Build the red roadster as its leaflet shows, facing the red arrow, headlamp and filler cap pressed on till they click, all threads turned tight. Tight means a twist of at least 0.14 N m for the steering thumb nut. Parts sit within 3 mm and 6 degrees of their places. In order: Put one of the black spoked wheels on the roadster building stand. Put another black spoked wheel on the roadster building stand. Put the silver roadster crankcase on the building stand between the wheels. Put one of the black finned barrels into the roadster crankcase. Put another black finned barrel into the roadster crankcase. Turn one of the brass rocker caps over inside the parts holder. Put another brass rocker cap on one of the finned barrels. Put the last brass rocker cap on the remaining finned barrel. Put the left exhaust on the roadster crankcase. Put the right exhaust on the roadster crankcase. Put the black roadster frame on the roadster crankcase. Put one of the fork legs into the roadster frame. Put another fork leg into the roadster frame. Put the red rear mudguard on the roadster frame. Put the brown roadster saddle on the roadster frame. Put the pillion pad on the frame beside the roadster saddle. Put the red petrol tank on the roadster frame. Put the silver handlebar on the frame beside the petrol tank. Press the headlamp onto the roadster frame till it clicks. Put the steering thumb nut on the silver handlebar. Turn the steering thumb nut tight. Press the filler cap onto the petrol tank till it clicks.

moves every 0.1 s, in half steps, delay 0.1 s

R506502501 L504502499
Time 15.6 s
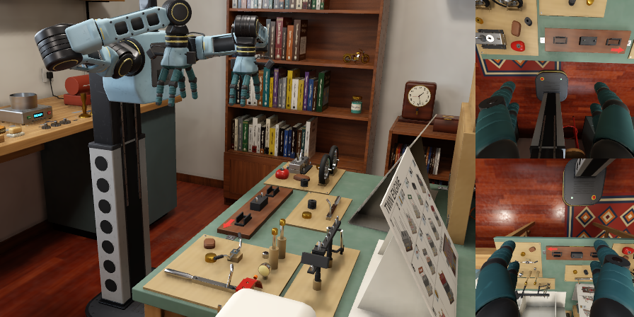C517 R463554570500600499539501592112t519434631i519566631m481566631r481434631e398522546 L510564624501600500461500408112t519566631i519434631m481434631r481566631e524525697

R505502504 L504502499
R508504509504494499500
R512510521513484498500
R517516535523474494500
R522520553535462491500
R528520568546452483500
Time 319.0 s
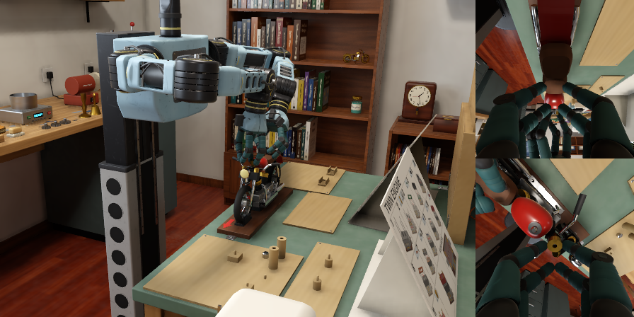C517 R512596565488599495543500410021t518482631i519519631m481508628r481491628e484533505 L527598592476579443592499460022t518519630i519480630m481487628r481513628e542543701

R519504489498368501500t500497500i500502500m500511503r500489503e486488487
R522502492500366500500m500507502e484488487
R521504495500366500500m500504501r500496501
R523504499500366500500
R523502501498368501500
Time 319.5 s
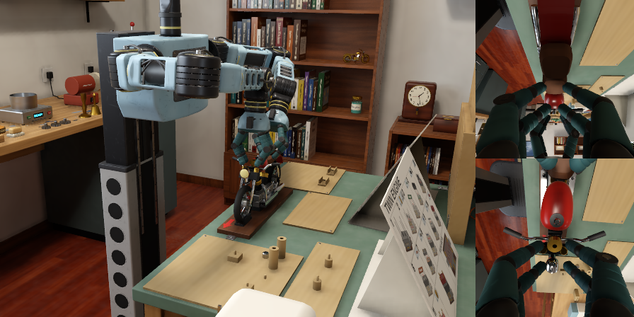C517 R515596563497599487597500476031t518477631i519523631m481522631r481478631e485531505 L527598592476579443592499460022t518519630i519480630m481487628r481513628e542542701

R522502504498374501500m500501500r500499500
R518502505498408501500
R512504504500446500500
hold
R506504501
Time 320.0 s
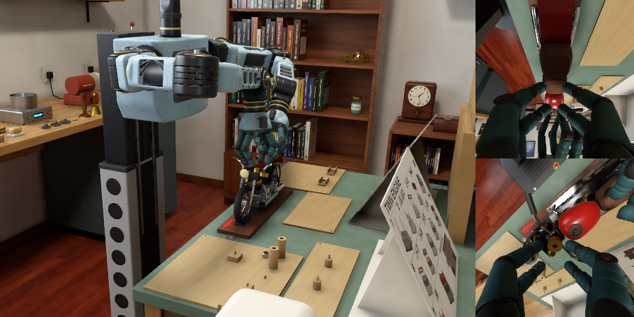C517 R518596563507599488588500548031t518477631i519523631m481523631r481477631e484531505 L527598592476579443592499460022t518519630i519480630m481487628r481513628e542543701

hold
hold
Rt500506500i500495500m500495500r500506500
R504502502498502501500t500510500i500490500r500510500
R504502502498506501500t500505500i500493500m500495500r500505500e484492484
R503502501500514500500t500505500m500495500r500505500e484492487
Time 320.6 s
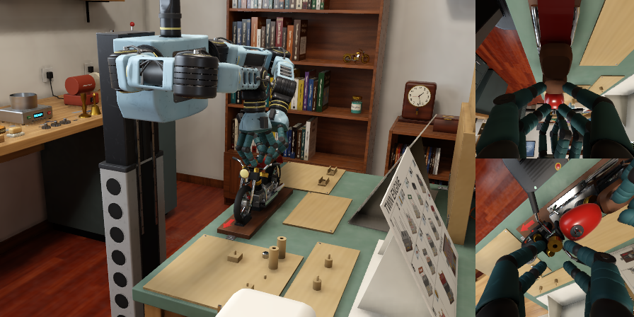C517 R518596563507599488586500551022t518481631i519519631m481520631r481481631e484531505 L527598592476579443592499460022t518519630i519480630m481487628r481513628e542543701

R499504498500548500500t500500499i500501500m500495500r500503500
R493504497500586500500t500502499i500497499m500499499r500501499
R489504498501616502500t500507497i500488496m500492497r500509497
R486504500501632502500t500513495i500480492m500485493r500516493e485506486
R487504502500636500500t500516494i500477490m500480491r500520491
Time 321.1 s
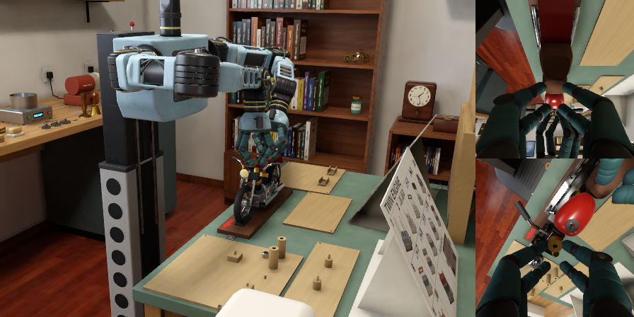C517 R517596563502599487599500516017t518484631i519517631m481515630r481487630e484531505 L527598592476579443592499460022t518519630i519480630m481487628r481513628e542542701

R487504506500638500500m500485493
R488502511500638500500i500477489
R490502514500638500500e479506480 Le512502482
R493502515501638502500e475504478
R496504515501630502500
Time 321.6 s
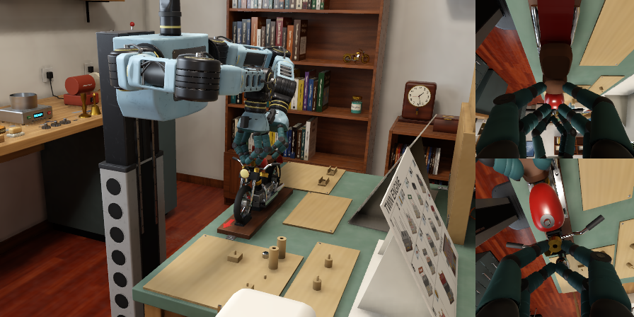C517 R513596564491599491572500431015t518485630i519516631m481506627r481495627e485533505 L527598592476579443592499460022t518519630i519480630m481487628r481513628e542542701

R499502513501596502500
R501502509498556501500
hold
hold
hold
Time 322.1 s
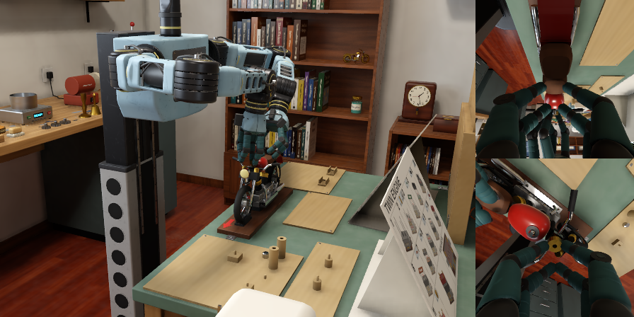C517 R512596566487599497520500402015t518485631i519516631m481506627r481495627e484533505 L527598592476579443592499460022t518519630i519480630m481487628r481513628e542542701

hold
R504504499500490500500t500512496i500483493m500491496r500509496
R505504497500476500500t500504499i500494498m500497499r500503499
R507502493500442500500t500499500i500501500m500501500r500499500
R511502488501410502500t500497500i500503500m500503500r500497500
